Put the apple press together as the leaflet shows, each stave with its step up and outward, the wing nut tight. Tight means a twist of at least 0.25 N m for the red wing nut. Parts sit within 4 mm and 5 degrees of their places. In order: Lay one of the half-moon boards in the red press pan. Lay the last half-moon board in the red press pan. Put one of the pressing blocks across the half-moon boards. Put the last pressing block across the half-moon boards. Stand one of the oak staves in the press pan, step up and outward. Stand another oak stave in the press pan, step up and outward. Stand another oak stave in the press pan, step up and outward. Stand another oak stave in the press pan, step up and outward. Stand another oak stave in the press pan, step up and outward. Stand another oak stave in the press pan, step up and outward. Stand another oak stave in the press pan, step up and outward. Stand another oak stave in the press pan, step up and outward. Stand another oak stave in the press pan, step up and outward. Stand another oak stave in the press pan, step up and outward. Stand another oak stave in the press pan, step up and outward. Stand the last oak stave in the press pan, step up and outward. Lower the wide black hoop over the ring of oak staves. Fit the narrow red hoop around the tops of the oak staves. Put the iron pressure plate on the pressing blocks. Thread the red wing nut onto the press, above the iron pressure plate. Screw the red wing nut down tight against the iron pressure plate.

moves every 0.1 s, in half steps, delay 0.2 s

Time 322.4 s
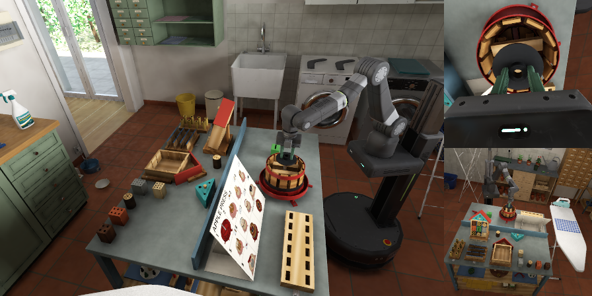C536 R571697494500600499595500469035e653599514

R503510501
R504514503
R503518501
R501526502
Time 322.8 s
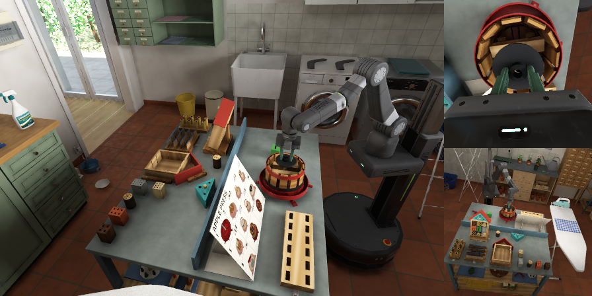C536 R571700494500600499595500469033e652600514

R501530502
R501530502
R501526502
R501516502
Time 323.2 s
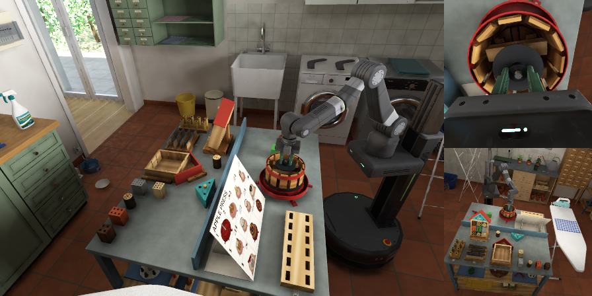C536 R571707493500600499595500469033e650603512

R501506502
R501502502
hold
R501502502
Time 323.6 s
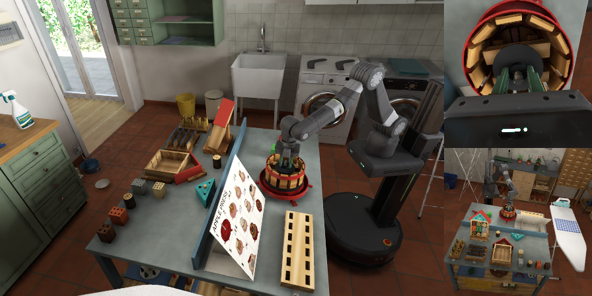C536 R571710493500600499595500469033e649604512

hold
R501496502500500500500
hold
hold
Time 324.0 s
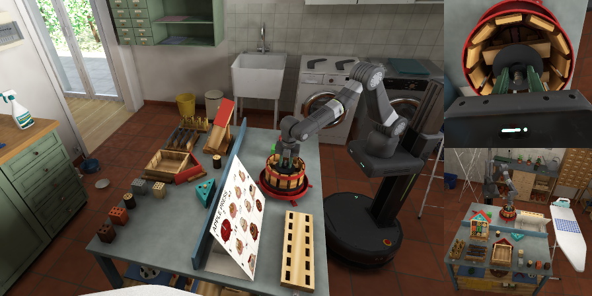C536 R571710493500600500595500469033e648604512

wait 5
R503496501500500500517
R503498501
hold
hold
hold
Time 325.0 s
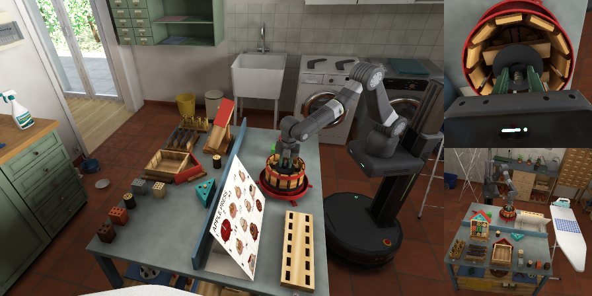C536 R571710493500600500595500469050e649604512

R501488502498500501500
R502470504497500504500
R505442515499492503500
R508414530500478500506
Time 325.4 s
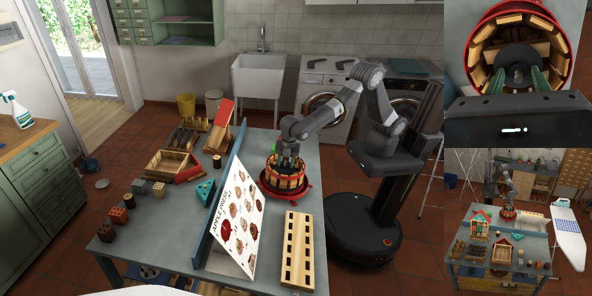C536 R571707494499600499595501469050e650602513

R512424561500454500500
R518462598501426502500
R522488620503408501500
R524498624502402499500
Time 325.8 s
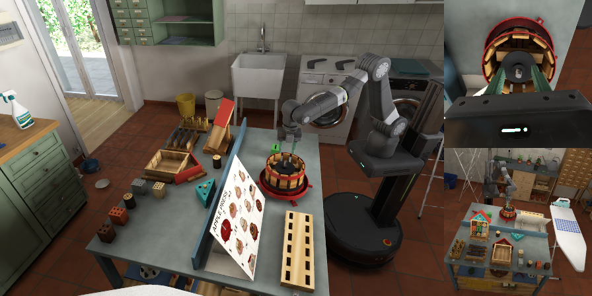C536 R573693507498600499600502504056e657595521

R524500624502402499500
R524500624501402502500
R524500624501402502500
R524500624503402501500
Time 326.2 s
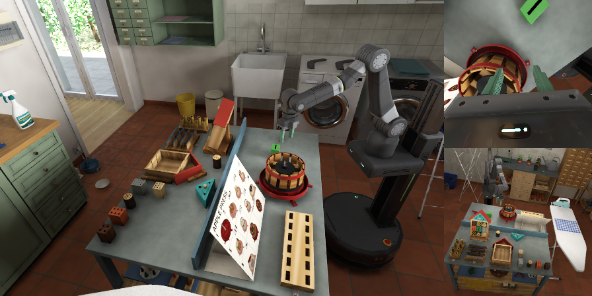C536 R578693534499600498570502571056e660590533

R524500624503402501500
R524500624503402501500
R524500624503402501500
R523500622503402501500
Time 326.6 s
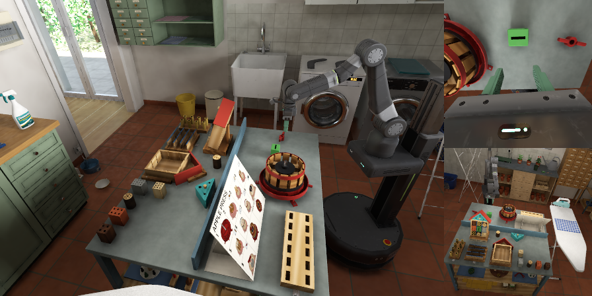C536 R583693562499600498502502600056e662589544

R523500622503402501500
R523502622503402501500
R521520608503412501500
R517548585501430502500
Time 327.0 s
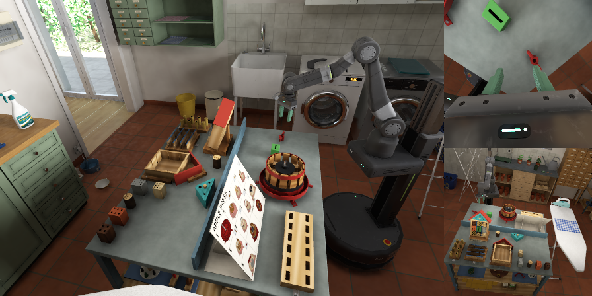C536 R588694590499600498433501574056e662590556

R510574553501454502500
R503590521503480501500
R503596501
R501596497
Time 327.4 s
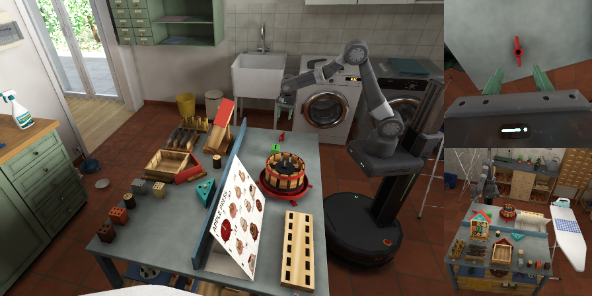C536 R590712603499600498411500545056e654596564

R501582497
R501560497
R503534496
R503512496
